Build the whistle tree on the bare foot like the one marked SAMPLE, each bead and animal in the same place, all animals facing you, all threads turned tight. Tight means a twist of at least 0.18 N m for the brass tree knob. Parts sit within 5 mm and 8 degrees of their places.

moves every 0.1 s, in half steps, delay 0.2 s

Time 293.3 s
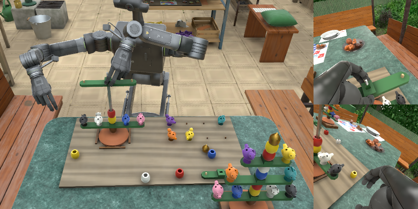C539 R390706498523597491538483409045t515517624i524576625m506577625r490540566l478539560e351692593 L457669494455589496494501600026t516472624i523431625m506431625r490457556l478458551e551654538

L504588502e514538489
L504586502
L502570503
L502552503t502481494i499510498m500509497
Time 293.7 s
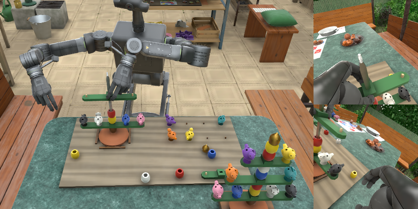C539 R390706498523597491538483409045t515517624i524576625m506577625r490540566l478539560e351692594 L457688494455589496494501600026t516472624i523431625m506431625r490457556l478458551e554662535

L503536501t501493498i500503499m500503499
L503528501t500501500i500499500m500499500
L502514503t500501500i500499500m500499500
L502504503t500502500i500498500m500498500
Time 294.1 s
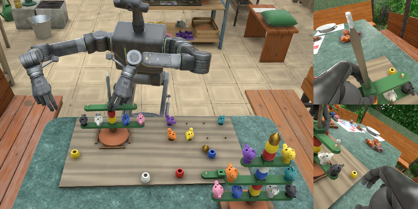C539 R390706498523597491538483409045t515517624i524576625m506577625r490540566l478539560e351692594 L457700494455589496494501600027t516472624i524430625m506431625r490457556l478458551e556668534

Lt500502500i500498500m500498500
Lt500507500i500495500m500495500r500501501l500501501
Li500496500r500503503
Lt499505500i500499500m500498500r500502506l501502505
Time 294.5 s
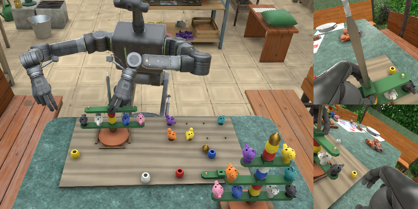C539 R390706498523597491538483409045t515517624i524576625m506577625r490540566l478539560e351692594 L457703494455589496494501600032t516475624i524428625m506428625r490457556l478458551e556669533

L509486499r500501504l501501504
L521464499i500501500r500500503l501501506e513480509
L537448498r500500502l500501504
L552448500r500500502l500501504
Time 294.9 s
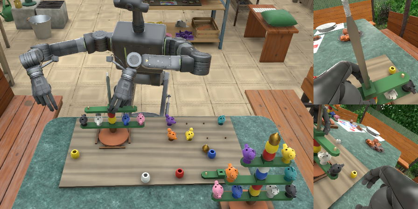C539 R390706498523597491538483409045t515517624i524576625m506577625r490540566l478539560e351692594 L457702494455589496494501600041t515481624i524425625m506424625r490460561l479460555e556669534

L571470500t500505500i500494500m500495500r500500502l500500502
L594496500500502500500r500500502
L610516499500504500500t500505500r500500502e596528536
L612522498501504502500r500500502e597528545
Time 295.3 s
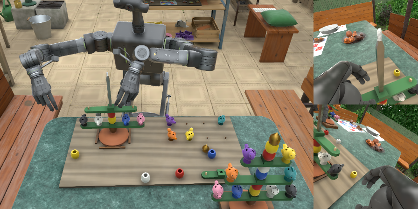C539 R390706498523597491538483409045t515517624i524576625m506577625r490540566l478539560e351692593 L467693493455589496494502600043t515482624i524424625m506424625r490460563l478461559e564666537

L608524496501506502500
L606530488501506502500
L605536479500506500500
L602536471500506500500
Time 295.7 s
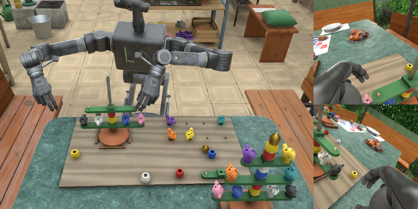C539 R391706498523597491538483409045t515517624i524576625m506577625r490540566l478539560e351692594 L487697493454589497496501600052t515487624i524420625m506420625r490460566l478461559e584672546

L599538469501506502500
L598542464501506502500e545528545
L594544462501508502500e532520536
L592544459500508500500
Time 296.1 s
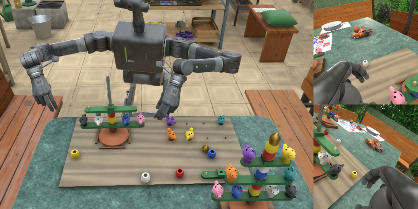C539 R391706498523597491538483409045t515517624i524576625m506577625r490540566l478539560e351692594 L511705487453588500501501600052t515487624i524420625m506420625r490460566l478461559e598680557

L595544459498508501500
L596544461498508501500
L597542463501508502500
L595538464501508502500
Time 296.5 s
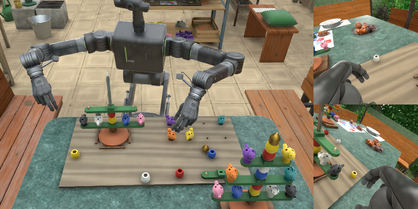C539 R391706498523597491538483409045t515517624i524576625m506577625r490540566l478539560e351692594 L530715479452588503507501600052t515487624i524420625m506420625r490460566l478461559e604685564

L598538464500508500500
L596536465500508500500
L599536466500510500500
L597534467498510501500e482512476
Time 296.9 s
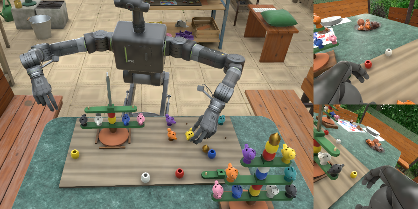C539 R391706498523597491538483409045t515517624i524576625m506577625r490540566l478539560e351692594 L548723472451587506512500599052t515487624i524420625m506420625r490460566l478461559e605690565

L586528472498508501500
L572522479500506500500
L545512488
L519504497499502498500
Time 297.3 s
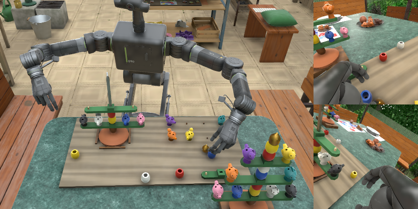C539 R391706498522597491538483409045t515517624i524576625m506577625r490540566l478539560e351692594 L570731464451586509519500598052t515487624i524420625m506420625r490460566l478461559e602693561

hold
hold
hold
L500498500
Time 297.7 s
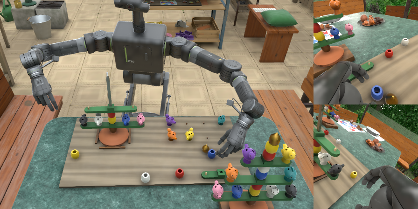C539 R391706498522597491538483409045t515517624i524576625m506577625r490540566l478539560e351692594 L576733463451587510521500598052t515487624i524420625m506420625r490460566l478461559e599694558

hold
L495504503t500497500i500501500m500501500
L487518506t500491500i500504500m500504500r500500499l500500499
L483528506t500497500i500501500m500501500r499500500l500501500
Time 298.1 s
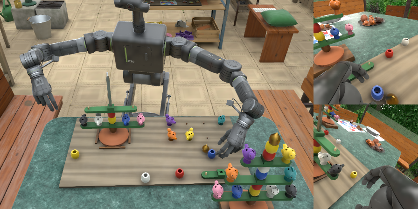C539 R391706498522597491538483409045t515517624i524576625m506577625r490540566l478539560e351692594 L576733462451587510521500598052t515487624i524420625m506420625r490460566l478461559e599694558

L480532506t501491499i500505499m500504499r500500499l501500499
L483528506t500499500i500502500m500502500r500500501l501500501
L484526505t500494500i500508500m500507500
L489518505t499498501i500511501m500511501
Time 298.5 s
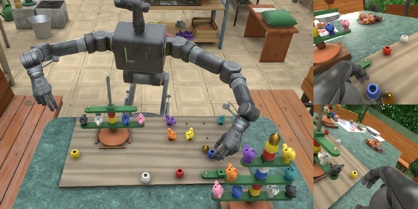C539 R391706498523597491538483409045t515517624i524576625m506577625r490540566l478539560e351692594 L573740463451587510521500598041t515479624i524423625m506423625r490460565l479461559e600696559

L493508504t500497500
Lt500502500i500499500m500505500
Lt501494499i499503499m500500499r500500499l500500499
L499484503t501485497i499506498m500503498r500500497l500500498
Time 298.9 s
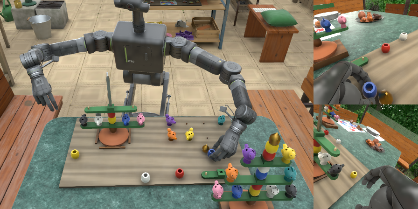C539 R391706498523597491538483409045t515517624i524576625m506577625r490540566l478539560e351692594 L571743464451587510521500598031t515478625i524431626m506432626r490460566l479461560e600698560

L498460501t501479495i499511497m500506497l500500497
L483436506t502482495r500500497
L455426514t503482495i498512497m500508497r500500497l501500497e509468506
L428426521i498512497r500500497e510468512
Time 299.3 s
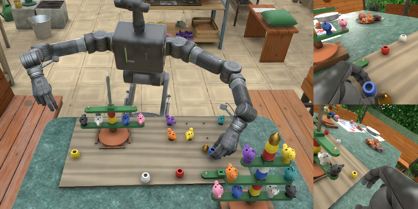C539 R391706498522597491538483409045t515517624i524576625m506577625r490540566l478539560e351692594 L570738464451587510521500598029t514475624i524431626m506432625r490460564l479461558e600697560

L414426525r500500497l501499498e507472507
L410430526t503480495i498513497m499509498r500500497l500500498e501476502
L412428525l500500498e496474498
L413426526m500508497r500499497l500500498
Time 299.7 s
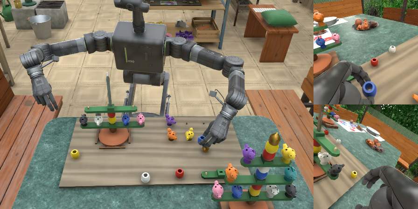C539 R391706498522597491538483409045t515517624i524576625m506577625r490540566l478539560e351692594 L556724468452587510521500598028t514475624i524431626m506433625r490460560l479460555e603691562

L413426526l500499498
L414424525
L418422523
L418422523t504479494r499499499l500499499
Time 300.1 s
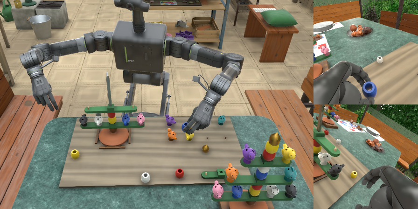C539 R391706498523597491538483409045t515517624i524576625m506577625r490540566l478539560e351692594 L537709473452587510521500598028t514475624i524431626m506433625r490459557l479460552e601685561

L417420526e468458471
L419420525e467456474
L419418525r500498499e461452472
L419424525501502502500
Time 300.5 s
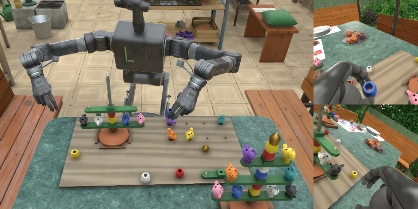C539 R391706498523597491538483409045t515517624i524576625m506577625r490540566l478539560e351692594 L520693477452587510521500598028t515475624i524431626m506433625r490459556l478459551e596679556

L419418525
L419420525
L416424524
L414426525
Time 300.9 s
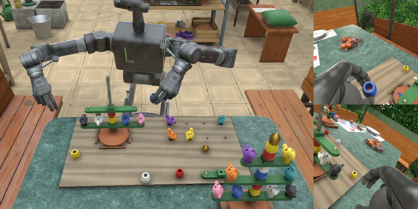C539 R391706498523597491538483409045t515517624i524576625m506577625r490540566l478539560e351692593 L505679481451587511522500598028t515475624i524431626m506433625r490457556l478458551e588669550

L414430525e432444481
L412434525
L408438527
L407442528
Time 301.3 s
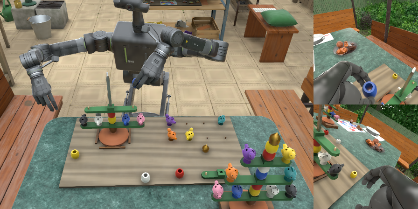C539 R390706498523597491538483409045t515517624i524576625m506577625r490540566l478539560e351692594 L485662486451587511522500598028t515475624i524431626m506433625r490457556l478458551e575659545

L404446527
L413456524e422460500
L432468519
L459480514
